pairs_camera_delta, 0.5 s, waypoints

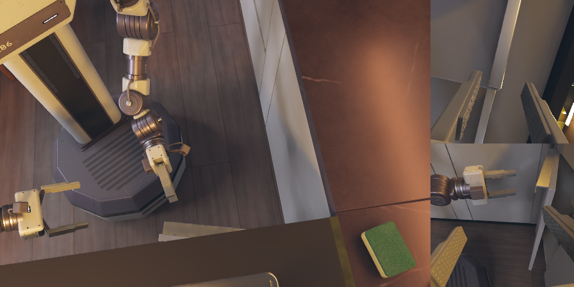R -343 153 1015, 91 -14 40, 35 79 -50, 104. L -115 146 1078, 35 87 -35, -3 -36 -93, 52. Camera 1759, -3 -36 -93

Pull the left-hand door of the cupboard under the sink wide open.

R: position x=+0 y=+0 z=+0 rotation rx=-0.1 ry=+0.0 rz=+0.0 | L: position x=+12 y=+85 z=-29 rotation rx=-0.1 ry=-0.2 rz=+0.6
